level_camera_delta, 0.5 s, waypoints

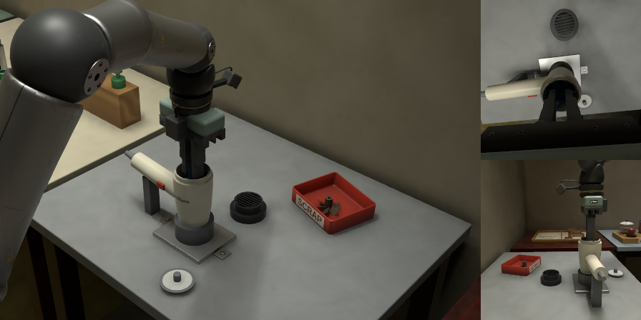R -72 650 972, 0 100 0, 73 0 -69, 14. Camera 804, 1 55 84, 100 -2 0

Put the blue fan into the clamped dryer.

R500509500500500500494
